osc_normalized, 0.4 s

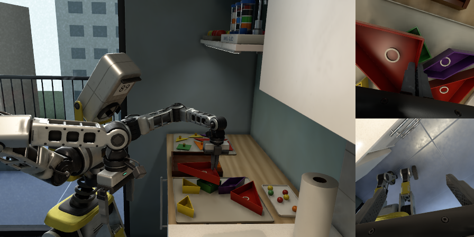R 312 -255 235, 0 0 -100, 0 -100 0, 110. L 413 361 116, -3 -2 -100, 88 48 -3, 2. Base. Camera 736 -854 697, -37 89 -27, 92 39 2

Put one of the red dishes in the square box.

[0.000, 0.000, 0.000, 0.000, 0.000, 0.000, -1.00, -0.384, 0.321, 0.003, 0.006, 0.006, -0.445, 1.00, 0.000, 0.000, 0.000]
